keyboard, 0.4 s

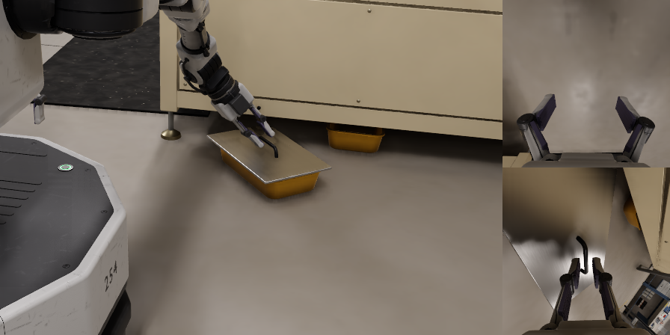R 54 626 1446, 62 77 14, 67 -62 41, 21. L -448 567 1331, 0 100 0, -99 0 14, 96. Camera 724, 2 44 90, 100 -5 0

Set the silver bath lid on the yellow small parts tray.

R> a27 r59 s6 z56
